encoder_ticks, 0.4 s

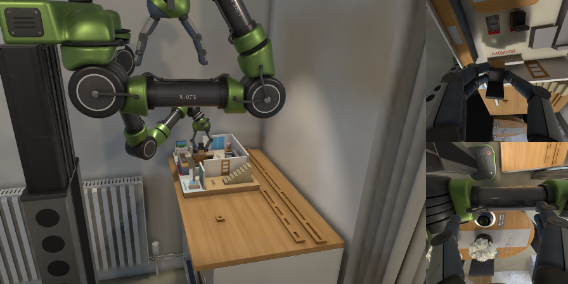R joints 5 80 131 3 109 -3, 243 -238 1540, 0 0 -100, 100 0 0, 126, tips 0 -75 146, 12 74 147, -12 74 147. L joints 45 10 106 39 -97 137, 447 468 1011, -3 -18 -98, 97 -23 1, 22, tips 0 19 145, 12 -20 146, -12 -20 147. Torso joints 736. Base. Camera 169 -982 1636, 21 90 -37, 97 -22 1
2099,2961,3540,2082,3285,2019,126,0,-75,146,12,74,147,-12,74,147,2559,2165,3250,2493,942,3611,22,0,19,145,12,-20,146,-12,-20,147,736,0,0,2048

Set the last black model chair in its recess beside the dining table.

2100,2961,3540,2083,3285,2019,126,0,-75,146,12,74,147,-12,74,147,2616,2178,3112,2453,1100,3596,7,0,7,141,12,-10,143,-12,-10,144,736,0,0,2048
